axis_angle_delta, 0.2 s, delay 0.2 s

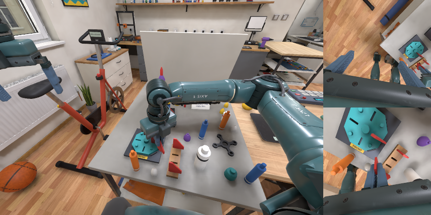R 381 -102 115, -1 0 -100, 27 -96 0, 4. L 486 218 324, 0 0 -100, 0 -100 0, 110. Base. Camera 112 -26 493, 75 -24 -62, -30 -95 0

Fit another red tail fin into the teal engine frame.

right position: 3.3 3.8 -1.5; rotation: -0.01 -0.01 -1.00 30.4; gripper: 0.0
base: 0.0 0.0 0.0
